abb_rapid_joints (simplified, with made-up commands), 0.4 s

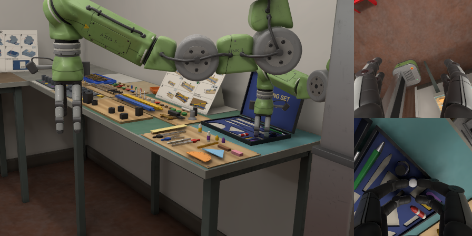R joints 9 -5 35 66 140 119 -2, 485 -259 5, 0 0 -100, -69 73 0, 14, tips 18 -15 130, 18 15 130, -18 12 129, -18 -12 129. L joints 54 -18 88 45 114 155 -143, 320 531 217, 0 0 -100, 92 -38 0, 126, tips 18 74 147, 18 -74 147, -18 -74 147, -18 74 147. Torso joints 772. Base. Camera -635 862 495, 80 -53 -26, -55 -84 3
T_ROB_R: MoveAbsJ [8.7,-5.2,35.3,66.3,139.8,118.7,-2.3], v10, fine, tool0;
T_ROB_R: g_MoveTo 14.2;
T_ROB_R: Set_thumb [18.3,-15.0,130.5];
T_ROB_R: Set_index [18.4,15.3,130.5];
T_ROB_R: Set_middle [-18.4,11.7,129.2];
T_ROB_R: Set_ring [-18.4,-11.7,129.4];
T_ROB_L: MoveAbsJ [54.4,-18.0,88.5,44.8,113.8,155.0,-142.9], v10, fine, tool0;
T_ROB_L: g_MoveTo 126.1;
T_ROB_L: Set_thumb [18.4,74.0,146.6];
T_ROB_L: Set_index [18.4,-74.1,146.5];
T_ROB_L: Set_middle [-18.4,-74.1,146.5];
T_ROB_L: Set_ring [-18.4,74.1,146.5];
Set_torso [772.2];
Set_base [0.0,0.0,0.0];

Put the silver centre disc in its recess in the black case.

T_ROB_R: MoveAbsJ [8.7,-5.4,35.2,66.4,139.9,118.5,-2.2], v10, fine, tool0;
T_ROB_R: g_MoveTo 17.6;
T_ROB_R: Set_thumb [18.3,-16.2,130.5];
T_ROB_R: Set_index [18.4,16.8,130.5];
T_ROB_R: Set_middle [-18.4,14.2,129.2];
T_ROB_R: Set_ring [-18.4,-14.2,129.4];
Set_base [-0.1,0.1,0.0];
